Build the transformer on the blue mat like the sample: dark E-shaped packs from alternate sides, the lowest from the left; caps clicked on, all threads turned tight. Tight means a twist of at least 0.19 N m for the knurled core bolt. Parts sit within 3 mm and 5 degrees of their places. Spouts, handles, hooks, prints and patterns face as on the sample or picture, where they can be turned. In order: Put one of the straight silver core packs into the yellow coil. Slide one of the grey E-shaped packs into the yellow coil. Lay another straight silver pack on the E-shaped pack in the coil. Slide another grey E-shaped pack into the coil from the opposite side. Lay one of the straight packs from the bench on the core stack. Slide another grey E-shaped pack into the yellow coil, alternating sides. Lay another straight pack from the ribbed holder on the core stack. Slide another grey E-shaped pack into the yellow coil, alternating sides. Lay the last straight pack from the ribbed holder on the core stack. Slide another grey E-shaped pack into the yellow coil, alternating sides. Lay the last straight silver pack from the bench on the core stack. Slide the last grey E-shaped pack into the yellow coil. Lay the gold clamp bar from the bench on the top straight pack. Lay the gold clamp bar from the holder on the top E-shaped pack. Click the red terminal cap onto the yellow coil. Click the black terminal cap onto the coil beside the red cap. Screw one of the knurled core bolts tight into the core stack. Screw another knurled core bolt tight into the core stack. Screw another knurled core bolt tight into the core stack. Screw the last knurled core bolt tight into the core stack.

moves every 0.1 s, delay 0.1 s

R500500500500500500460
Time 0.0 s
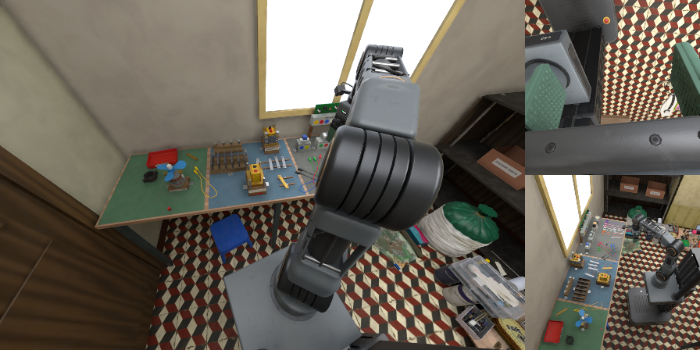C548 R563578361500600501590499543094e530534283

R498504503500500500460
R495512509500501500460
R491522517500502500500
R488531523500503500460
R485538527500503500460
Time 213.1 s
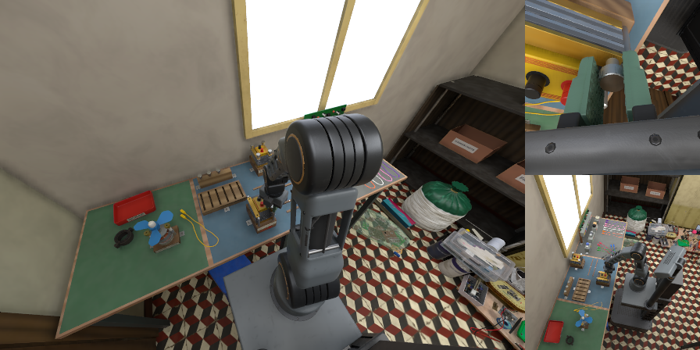C548 R510652346500600500578500437020e522536295

R500500500500560500500
R500500500500560500500
R500500500500561499500
R500500500500561499500
R500500500501561499500
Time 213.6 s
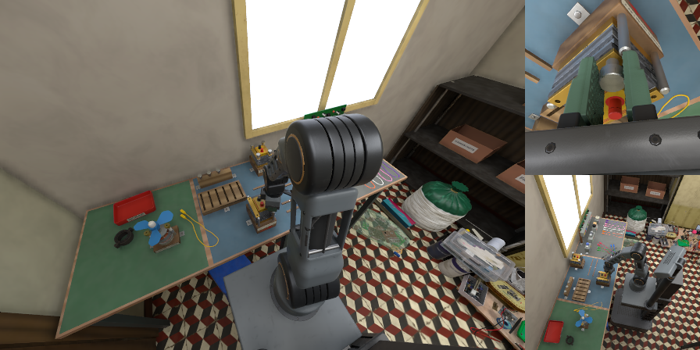C548 R510652346500600500467500406020e522536295

R500500500501561500500
R500499500500556500500
R500499500500536500500
hold
hold
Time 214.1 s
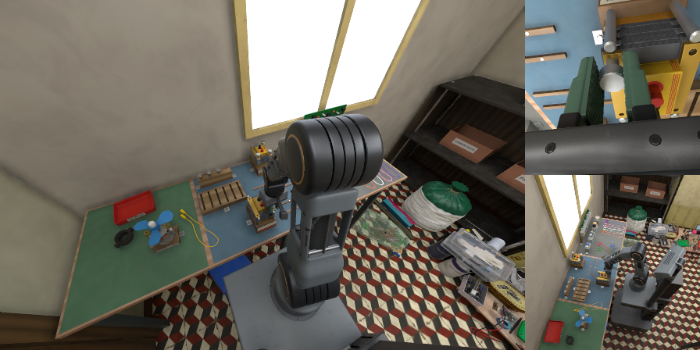C548 R510652346500600500411500455020e522536294

hold
R500499500500499500506
R500499500500494500500
R500499500500474500500
R500499500500453500500
R500500500500442500500
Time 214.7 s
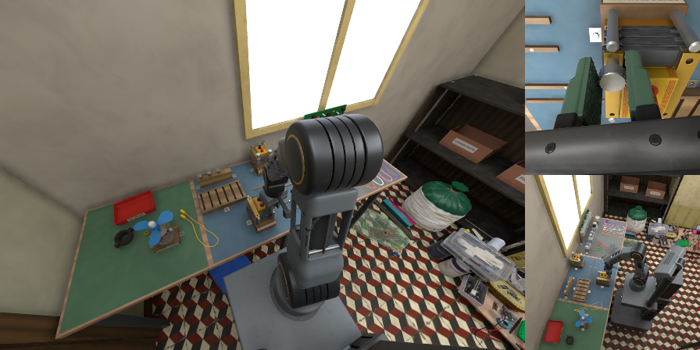C548 R510652346500600500425500433026e522536294

R500500500500439500500
R500500500500439500500
R500500500500439501500
R500500500499439501500
R500500500499440500500
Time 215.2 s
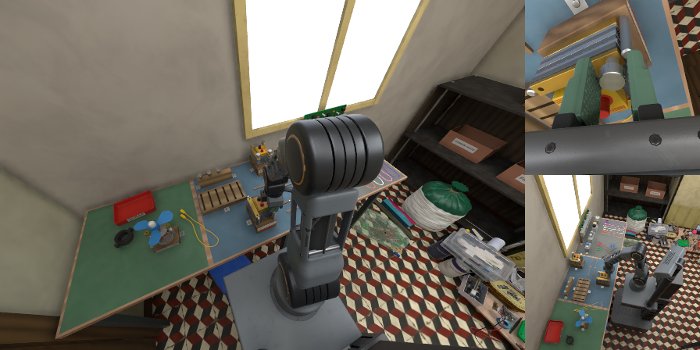C548 R510652346499600501527501404026e522536294

R500500500500440500500
R500500500500439500500
R500500500500439500500
R500500500500440501500
R500500500500440501500
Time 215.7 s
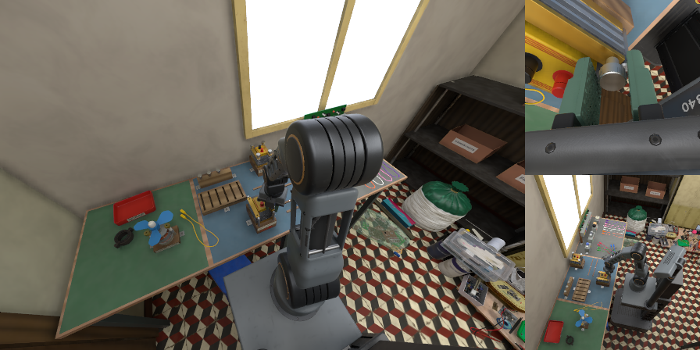C548 R510652346500600500598500481026e522536294

R500500500500439500500
R500500500500439500500
R500500500499439500500
R501500500499440500500
R500500500500440500500
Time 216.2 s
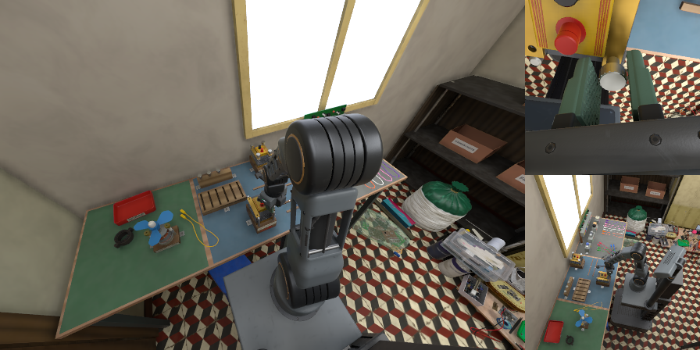C548 R510652346500600499560501580026e522536295

R500500500500439501500
R500500500500439501500
R500500501500440500500
R500500500500440500500
R500500500500439500500
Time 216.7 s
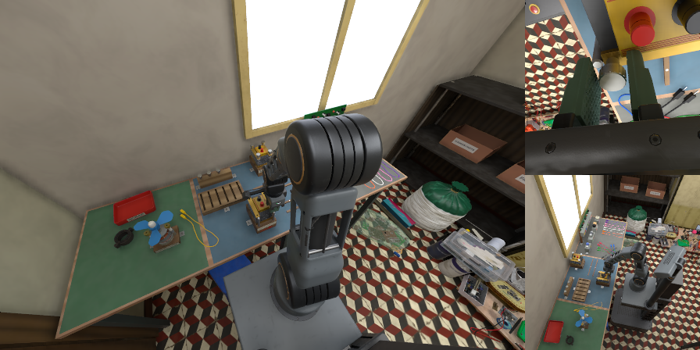C548 R510652346501600500455501590026e522536295

R500500500500439501500
R500500500500439501500
R500500500500444500500
R500500500500464500500
hold
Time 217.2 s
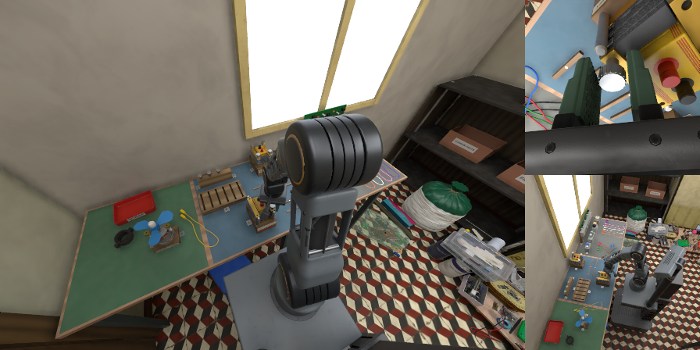C548 R510652346501600500400501506026e522536295

R501500500500498500500
hold
R500500500500500500492
R500500500500501500500
R500500500500506500500
R500500500500527500500
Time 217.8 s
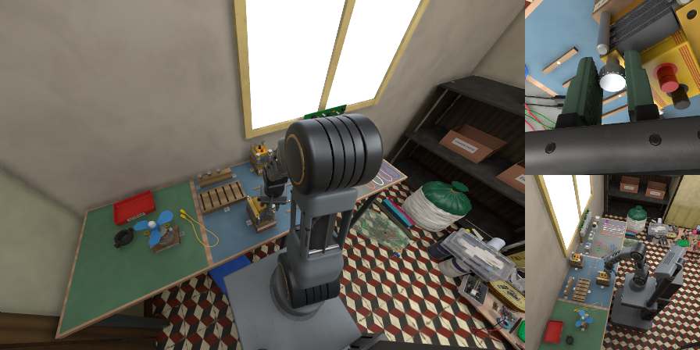C548 R510652346501600501400501502021e522536294

R500500500500548500500
R500500500500558500500
R500499500500560499500
R500499500500561499500
R500499500500561500500
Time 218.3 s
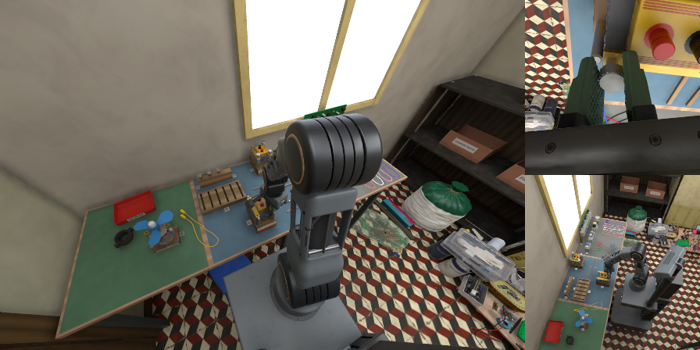C548 R510652346501600500440501580020e522536295

R500499500500561500500
R500499500500561499500
R500499500500560499500
R500499500500560500500
R500499500500561500500
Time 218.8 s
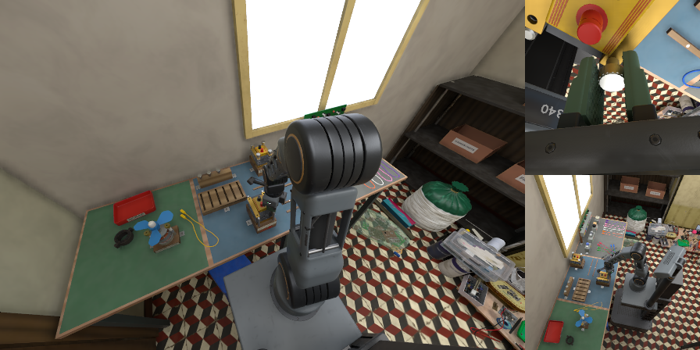C548 R510652346500600499545500589020e522536295

R500499500500561499500
R500499500500561499500
R500499500501560500500
R500499500501560500500
R500499500500561499500
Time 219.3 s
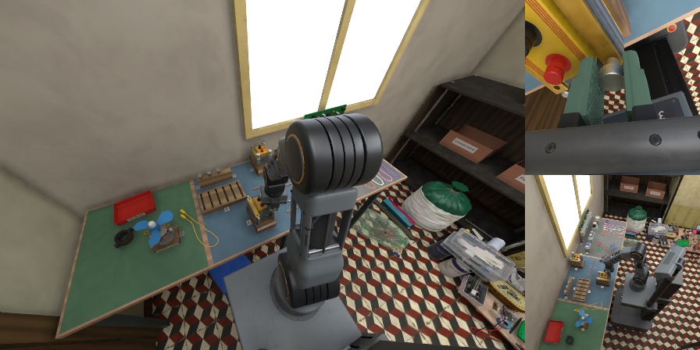C548 R510652346500600500600500499020e522536295

R500499500500561500500
R500499500500561500500
R500499500500561500500
R500499500500560499500
R500499500500560499500
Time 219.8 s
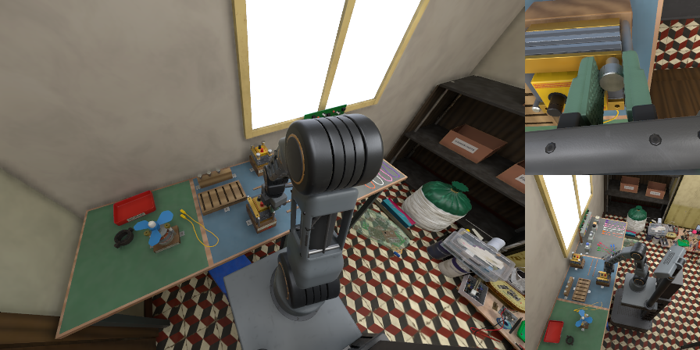C548 R510652346500600500543500410020e522536295

R500499500500561500500
R500499500500561500500
R500499500500561499500
R500499500500560499500
R500499500501556500500
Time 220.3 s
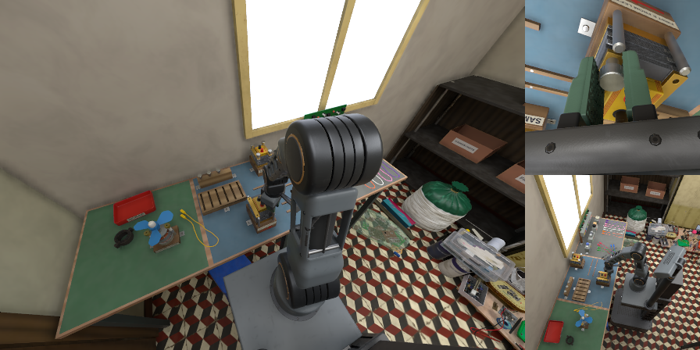C548 R510652346500600500438500422020e522536295

R500499500501536500500
R500499500500514500500
hold
hold
R500499500500499500506
R500499500500494500500
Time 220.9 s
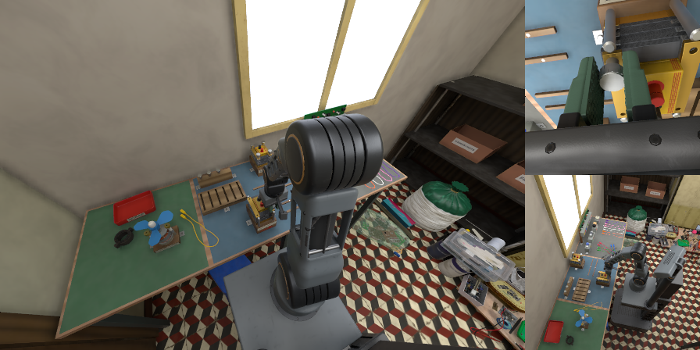C548 R510652346500600500411500455020e522536295

R500499500500474500500
R500499500500452500500
R500500500500441500500
R500500500500440500500
R500500500500440500500
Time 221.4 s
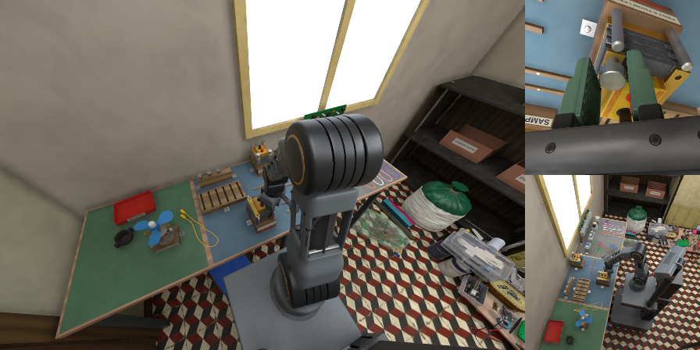C548 R510652346500600501451501413026e522536294

R500500500500439500500
R500500500499439500500
R500500500499439501500
R500500500499439501500
R500500500500440500500
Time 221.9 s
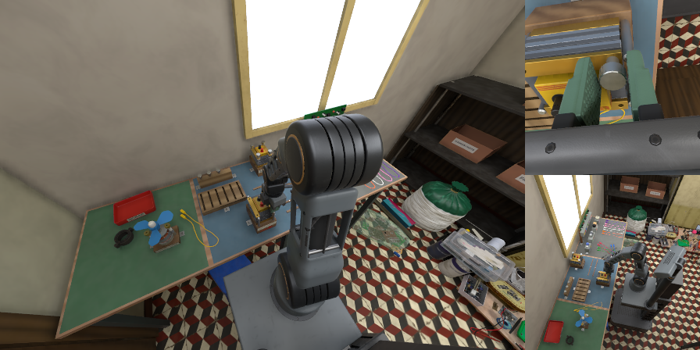C548 R510652346500600500557500418026e522536295

R500500500500440500500
R500500500500439501500
R500500500500439501500
R500500500500440500500
R500500500500440500500
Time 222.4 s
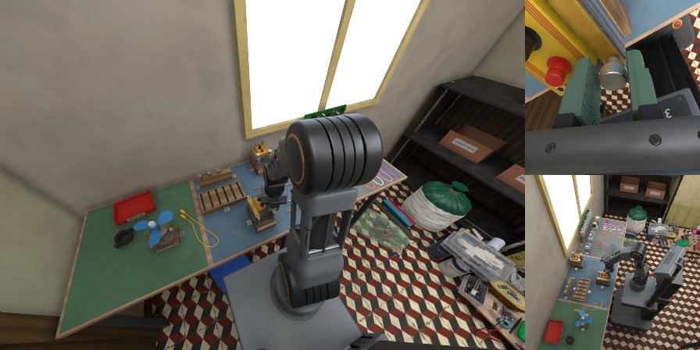C548 R510652346499600500599501514026e522536295

R500500500500439500500
R501500500500439500500
R500500500500439500500
R500500500499440500500
R500500500499440500500
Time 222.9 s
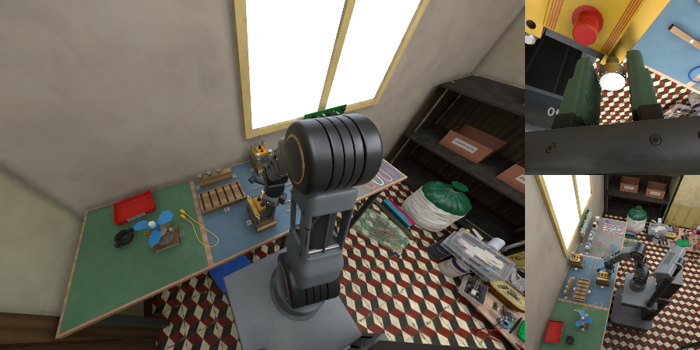C548 R510652346500600500531500595026e522536295

R500500500500439501500
R500500500500439501500
R500500500500440500500
R500500500500440500500
R500500500500439501500
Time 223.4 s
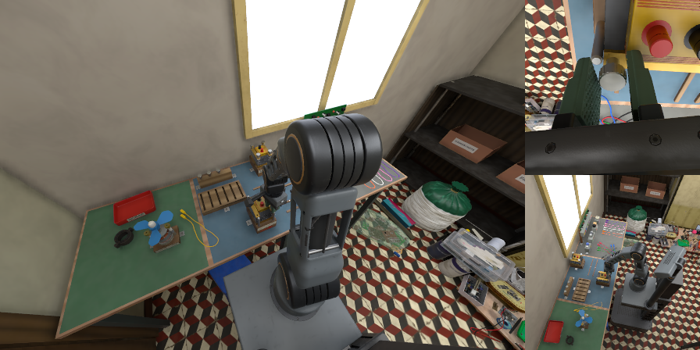C548 R510652346501600500421501562026e522536295

R501499500500443501500
R501500500500464500500
R500500500
R499500500500498500500
hold
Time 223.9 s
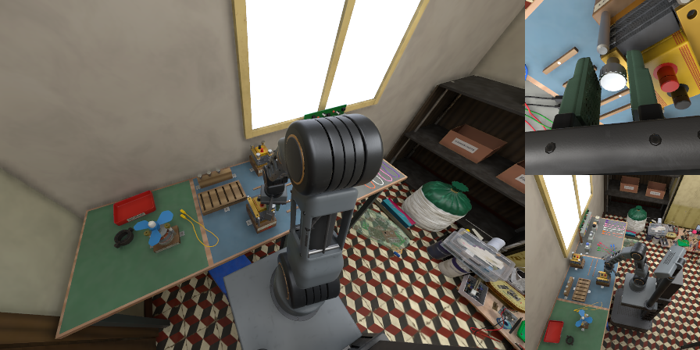C548 R510652346501600500400501501026e522536294

hold
R500500500500501500492
R501500500500506500500
R501500500500526500500
R500500500500548500500
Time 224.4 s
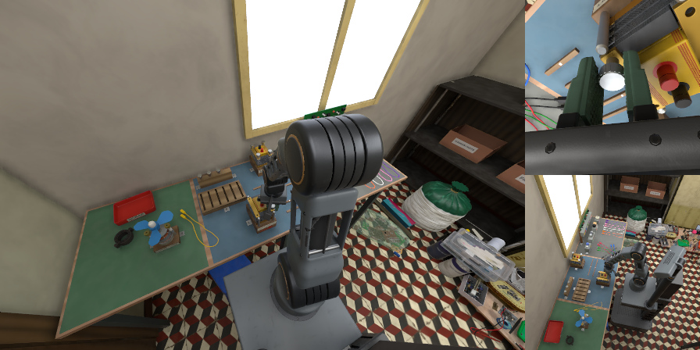C548 R510652346500600500400500508021e522536294

R500500500500559499500
R500500500500560499500
R500500500500560500497
R500500500500561500500
R500500500500561499500
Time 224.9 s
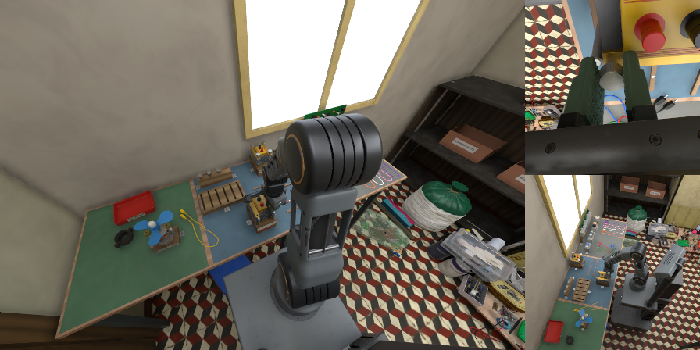C548 R510652346500600500459500591020e522536295

R500500500500561499500
R500500500500561500500
R500500500500561500500
R500500500500560499500
R500500500500560499500
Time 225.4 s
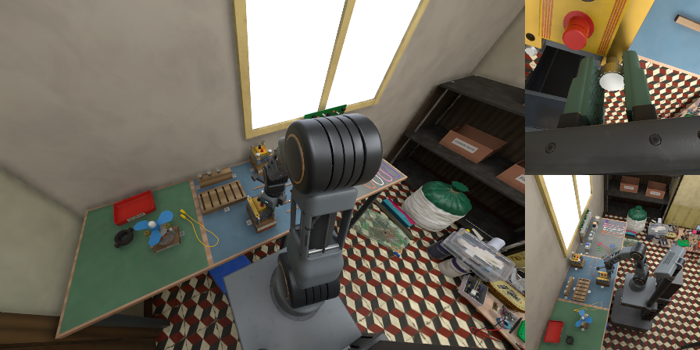C548 R510652346500600499564500577020e522536295

R500500500500561500500
R500500500500561500500
R500500500500560499500
R500500500500560499500
R500500500501561499500
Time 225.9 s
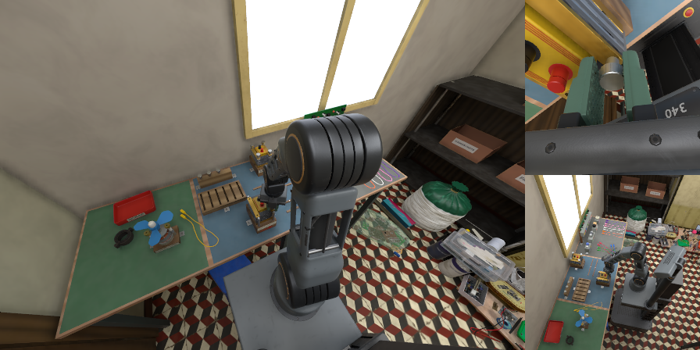C548 R510652346500600499597500477020e522536295

R500499500501561499500
R500499500500561500500
R500499500500561500500
R500499500500560500500
R500499500500560499500
